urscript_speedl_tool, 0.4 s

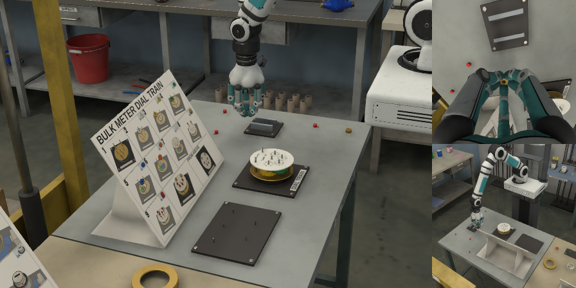R 64 750 1602, 0 100 1, 6 1 -100, 13, tips 0 -14 147, 13 -5 147, 9 12 147, -9 12 147, -14 -5 146. Base. Camera 852, -2 47 88, 100 4 0

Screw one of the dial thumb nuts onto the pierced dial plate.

speedl(in_tool([0.016, 0.229, -0.015, 0.01, -0.01, -1.50]), a=5)
rq_move(255)
set_thumb([0.000, 0.000, 0.000])
set_index([0.000, 0.000, 0.000])
set_middle([0.000, 0.000, 0.000])
set_ring([0.000, 0.000, 0.000])
set_little([0.000, 0.000, 0.000])
set_base([0.000, 0.000, 0.000])
